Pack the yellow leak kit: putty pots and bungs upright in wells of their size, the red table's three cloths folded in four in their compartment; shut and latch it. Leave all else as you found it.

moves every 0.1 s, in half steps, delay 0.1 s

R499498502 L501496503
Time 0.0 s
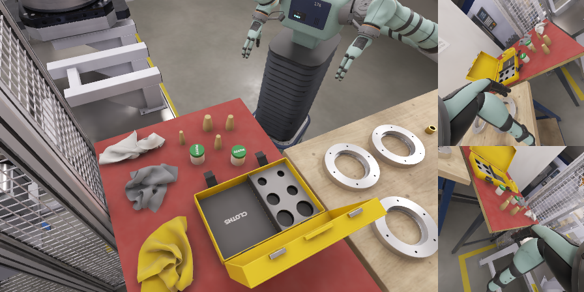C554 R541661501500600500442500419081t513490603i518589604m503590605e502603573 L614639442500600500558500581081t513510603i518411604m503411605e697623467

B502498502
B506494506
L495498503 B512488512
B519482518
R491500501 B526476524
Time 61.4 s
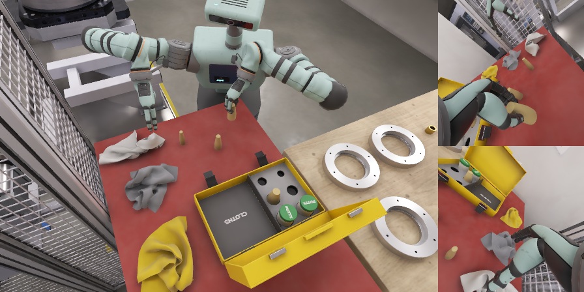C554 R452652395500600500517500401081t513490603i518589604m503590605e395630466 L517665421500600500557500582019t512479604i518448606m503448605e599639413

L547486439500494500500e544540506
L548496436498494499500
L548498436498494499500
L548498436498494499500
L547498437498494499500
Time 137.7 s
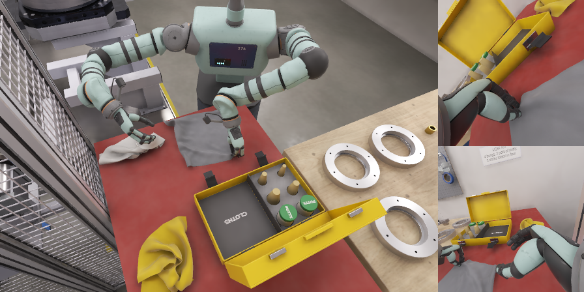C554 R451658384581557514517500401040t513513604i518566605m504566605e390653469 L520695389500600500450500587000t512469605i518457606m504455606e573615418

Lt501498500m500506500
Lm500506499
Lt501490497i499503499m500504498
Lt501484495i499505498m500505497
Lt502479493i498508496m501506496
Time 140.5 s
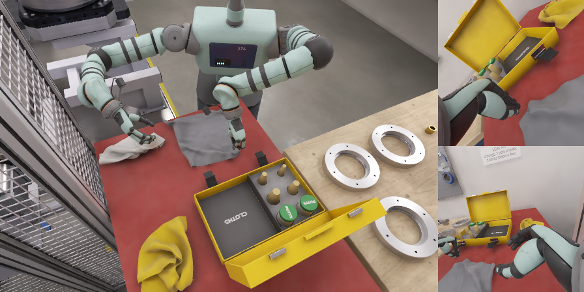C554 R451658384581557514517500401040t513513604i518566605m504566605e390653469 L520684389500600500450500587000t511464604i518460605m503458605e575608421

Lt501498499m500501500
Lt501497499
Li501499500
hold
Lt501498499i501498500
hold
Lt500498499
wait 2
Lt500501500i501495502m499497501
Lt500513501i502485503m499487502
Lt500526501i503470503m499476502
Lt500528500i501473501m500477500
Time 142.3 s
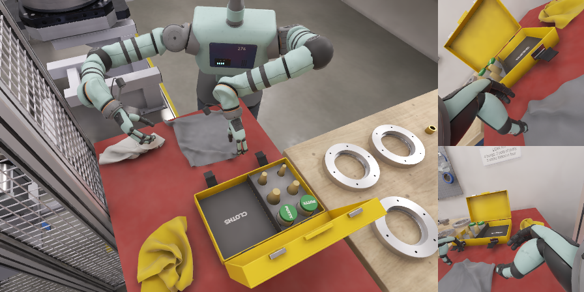C554 R451658384581557514517500401040t513513604i518566605m504566605e390653469 L520684390500600500450500587052t511493604i519428606m503430605e575608421

hold
hold
Lt501499500i499501499
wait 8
L502500507
L500504513
L496508520
L494512525
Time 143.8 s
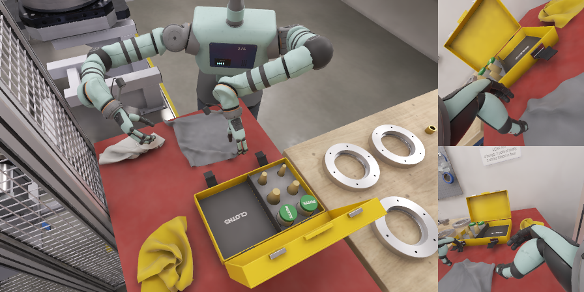C554 R451658384581557514517500401040t513513604i518566605m504566605e390653469 L519685391500600500450500587050t512492604i518430605m503429605e574608421

L496512526
L497510524
L498508518
L498504512
L499502508
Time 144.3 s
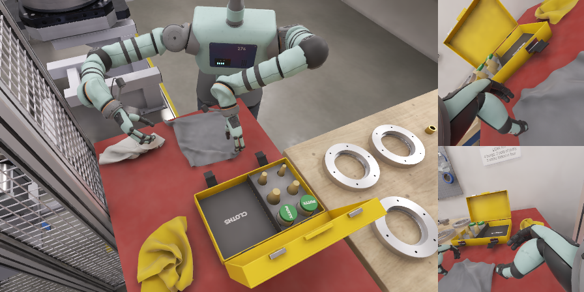C554 R451658384581557514517500401040t513513604i518566605m504566605e390653469 L518689397500600500450500586050t512492604i518430605m503429605e571608421

hold
hold
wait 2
L502502501
L502506501
L501508503
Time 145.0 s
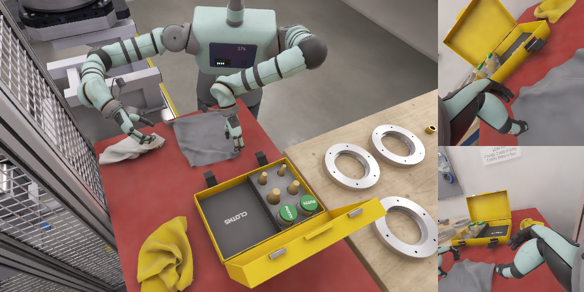C554 R451658384581557514517500401040t513513604i518566605m504566605e390653469 L517690397500600500450500586050t512492604i518430605m503429605e571609421

L501508503
L502510501
L504510501
L504510501
L502510501
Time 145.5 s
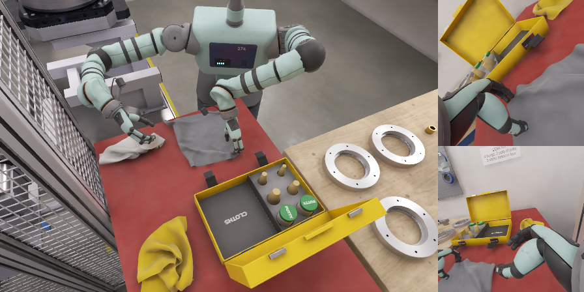C554 R451658384581557514517500401040t513513604i518566605m504566605e390653469 L517693397500600500450500586050t512492604i518430605m503429605e570611420

L501508503
L501504503
L502502501
hold
hold
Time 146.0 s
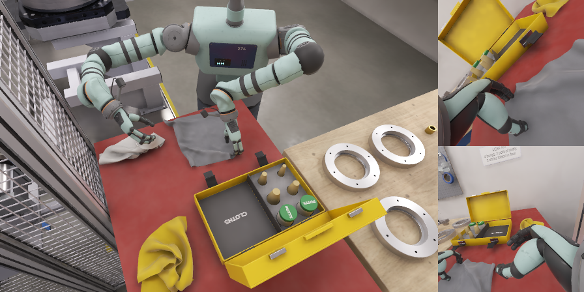C554 R451658384581557514517500401040t513513604i518566605m504566605e390653469 L517695397500600500450500587050t512492604i518430605m503429605e569612420

Lt500497500i500504500m500503500
Lt500495500i500506500m500505500
Lt500495500
Lt500495500i500505500m500505500
Lt500496500i500504500m500505500
Lt500496500i500505500m500505500
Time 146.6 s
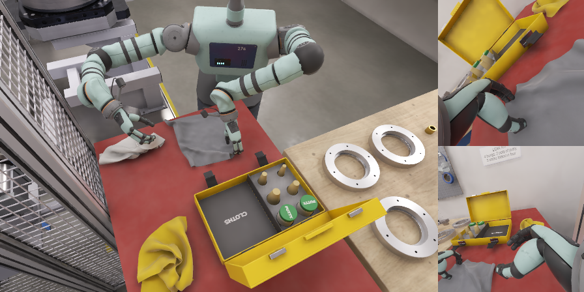C554 R451658384581557514517500401040t513513604i518566605m504566605e390653469 L517695397500600500450500587039t512486604i518435605m503435605e569612420

Lt500496500m500505500
Lt500496500i500504500m500505500
Lt500496500i500504500m500505500
Lt500496500m500505500
Lt500496500i500504500m500505500
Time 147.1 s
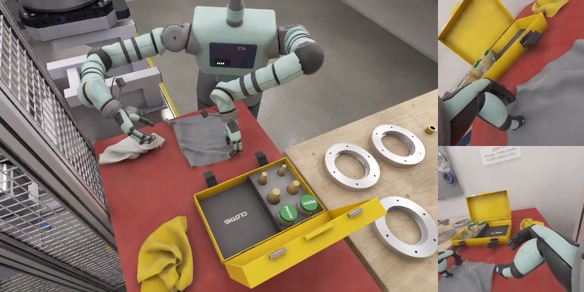C554 R451658384581557514517500401040t513513604i518566605m504566605e390653469 L517695397500600500450500587028t512482604i517440605m503443605e569612420

Lt500496500m500505500
Lt500495500i500503500m500505500
Lt500495500i500503500m500505500
Lt500495500i500503501m500505500
Lt500495500i500503501m500505500
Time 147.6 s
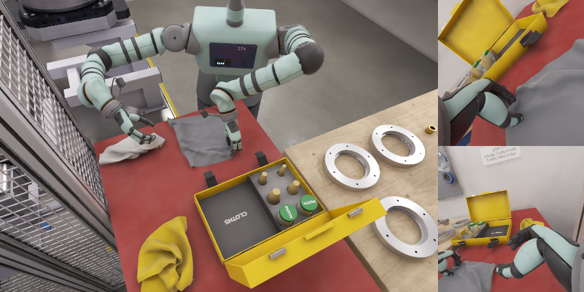C554 R451658384581557514517500401040t513513604i518566605m504566605e390653469 L517695397500600500450500587017t512476605i517444605m503450605e569612420

Lt500495500i500504500m500505500
Lt500495500i500506500m500506500
Lt500495500i500506500m500506500
Lt500494500i500505500m500506500
Lt500494500i500506500m500506500
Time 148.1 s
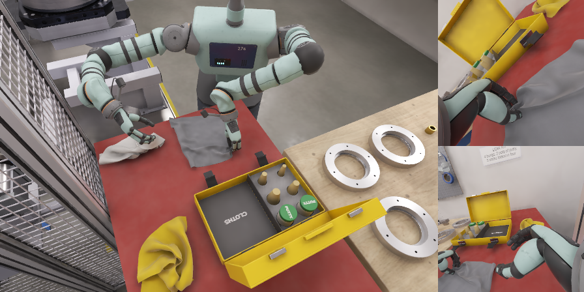C554 R451658384581557514517500401040t513513604i518566605m504566605e390653469 L517695397500600500450500587005t512471605i517451606m503457606e569612420

Lt500493499i500506499m500505499
Li500507499
Lt501496499i500507499m501502499
hold
Lt501490497i500504498m501504498
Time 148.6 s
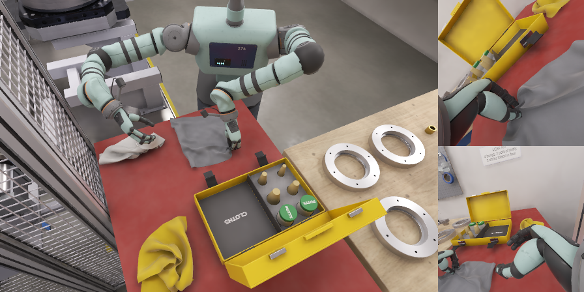C554 R451658384581557514517500401040t513513604i518566605m504566605e390653469 L517695397500600500450500587002t512472606i518456606m503459606e569612420

Lt502480493i499510495m501507496
Lt503470487i498516492m501511494
Lt504468485i498518491m501512493
hold
hold
L503496503
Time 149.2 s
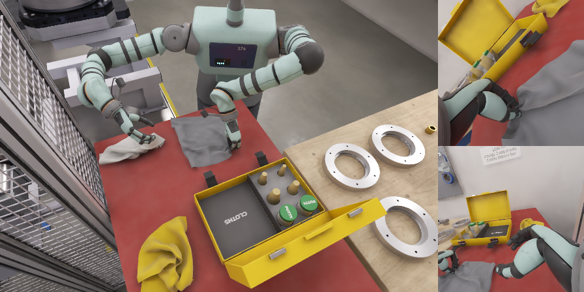C554 R451658384581557514517500401040t513513604i518566605m504566605e390653469 L517695397500600500450500587000t512470605i518457605m503459606e569612420

L503490503
L501484503
L501478503
L503472503
L503470503
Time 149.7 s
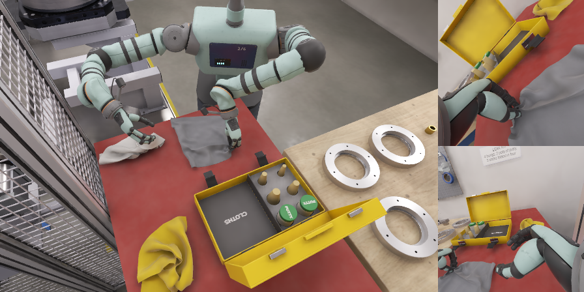C554 R451658384581557514517500401040t513513604i518566605m504566605e390653469 L517691397500600500450500587000t512470605i517457605m503459606e570609421

L502470501e508494502
L502472501
L501476503
L501478503
L501482503
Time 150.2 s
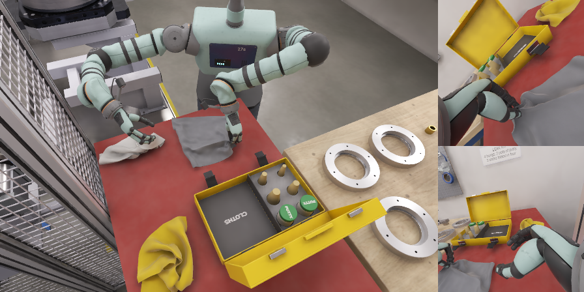C554 R451658384581557514517500401040t513513604i518566605m504566605e390654469 L517684397500600500450500587000t512470605i518457605m503459606e572606422

L502486501
hold
hold
L503498503
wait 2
L499484504
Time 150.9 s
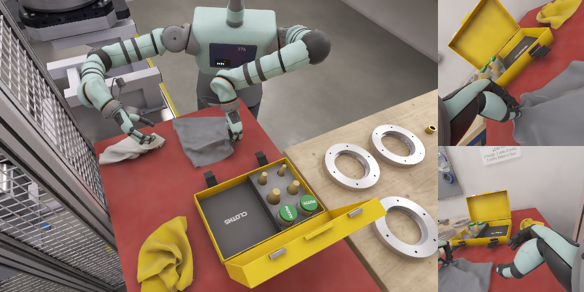C554 R451658384581557514517500401040t513513604i518566605m504566605e390654469 L517683397500600500450500587000t512470605i518457605m503459606e572605423

L497468503500502500500
L494454504500504500500
L494442506500504500500
L491430508500506500500
L491426508500506500500
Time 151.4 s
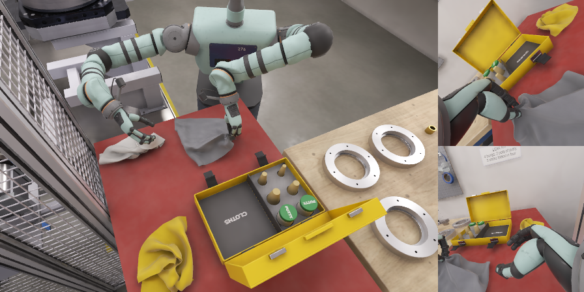C554 R451658384581557514517500401040t513513604i518566605m504566605e390654469 L516672397500600500452500588000t512470605i517457605m503459606e574598427

L489424507500506500500
L490422505500506500500e505478516
L491422503500506500500
L492422504500508500500
L492422504500508500500
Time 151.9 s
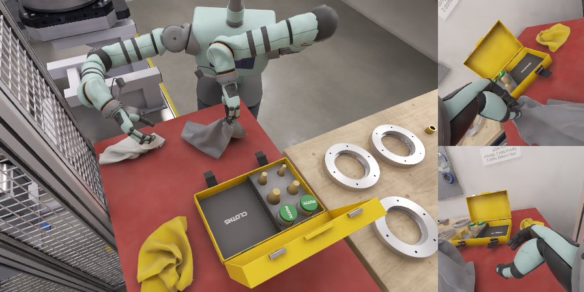C554 R451658384581557514517500401040t513513604i518566605m504566605e390654469 L512651398500600500458500591000t512470605i517457605m503460606e575590433

L491422501500508500500
L492422499498508499500
L494424498498508499500
L492424499500508500500
L492422499500508500500e491492510
